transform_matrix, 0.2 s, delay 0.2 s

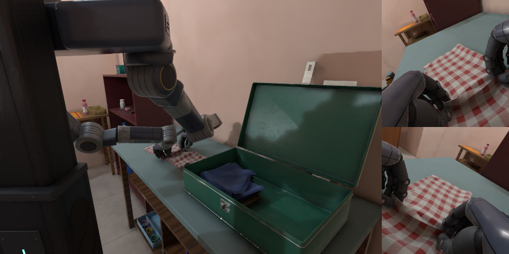R 588 -245 15, -10 32 -94, 56 80 21, 0, tips 17 46 120, 21 60 124, 4 62 124, -12 66 121, -27 61 109. L 503 -165 16, 33 -10 -94, -75 -62 -20, 0, tips 16 -48 119, 21 -62 124, 4 -62 125, -12 -61 121, -28 -61 109. Base. Camera -456 -326 450, 96 4 -28, 3 -100 -3
right matrix: -0.822 0.560 -0.101 0.588 0.505 0.800 0.323 -0.245 0.261 0.215 -0.941 0.015; gripper: 0.000; thumb: 0.017 0.046 0.120; index: 0.021 0.060 0.124; middle: 0.004 0.062 0.124; ring: -0.012 0.066 0.121; little: -0.027 0.061 0.109
left matrix: 0.565 -0.755 0.333 0.503 -0.775 -0.624 -0.100 -0.165 0.283 -0.202 -0.938 0.016; gripper: 0.000; thumb: 0.016 -0.048 0.119; index: 0.021 -0.062 0.124; middle: 0.004 -0.062 0.125; ring: -0.012 -0.061 0.121; little: -0.028 -0.061 0.109
base: 0.000 0.000 0.000

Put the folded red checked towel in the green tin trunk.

right matrix: -0.821 0.561 -0.105 0.586 0.507 0.802 0.316 -0.250 0.262 0.206 -0.943 0.013; thumb: 0.018 0.062 0.113; index: 0.020 0.048 0.120; middle: 0.005 0.055 0.122; ring: -0.012 0.063 0.120; little: -0.027 0.060 0.109
left matrix: 0.573 -0.751 0.329 0.498 -0.768 -0.632 -0.104 -0.168 0.286 -0.193 -0.939 0.014; thumb: 0.018 -0.063 0.113; index: 0.020 -0.048 0.119; middle: 0.004 -0.054 0.122; ring: -0.012 -0.057 0.121; little: -0.028 -0.060 0.109
